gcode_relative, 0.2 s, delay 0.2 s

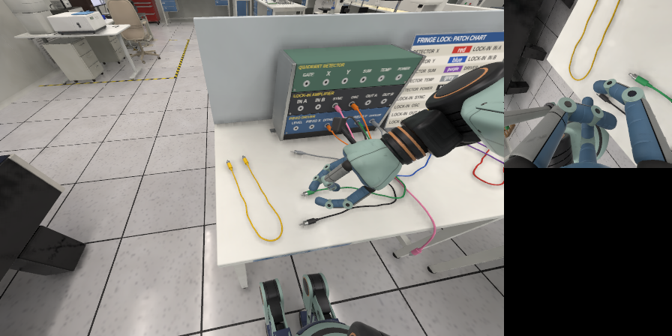R 273 31 968, 6 62 -78, 12 -78 -61, 27, tips 0 29 108, 16 8 146, -15 8 147. Base. Head -9 49. Camera 96 199 1276, 65 -10 -75, -15 -99 0

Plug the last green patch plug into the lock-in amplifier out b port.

G91 G1 X18.9 Y-22.9 Z-18.6 A3.4 B2.5 C2.7 S26.6
